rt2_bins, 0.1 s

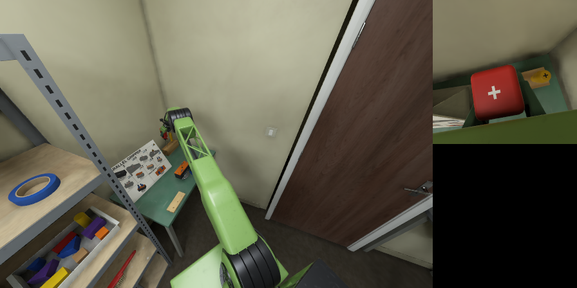R 1257 -50 224, 45 30 -84, 56 -83 0, 41. Base. Camera 13 148 1002, 66 -43 -61, -54 -84 0

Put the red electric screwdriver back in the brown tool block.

0 127 127 127 129 127 128 175 128 128 128
